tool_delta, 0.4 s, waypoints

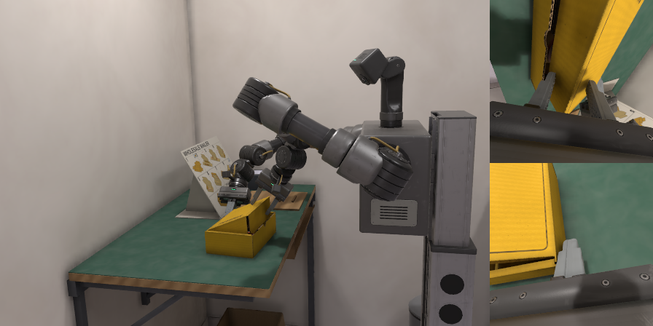R -81 505 1553, -27 64 -72, -94 0 35, 0. L 36 438 1457, -46 83 33, -80 -55 25, 49. Base. Camera 553, -1 20 98, 100 4 0

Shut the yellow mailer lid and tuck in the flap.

R499500500500500500501 L500497505499500500499
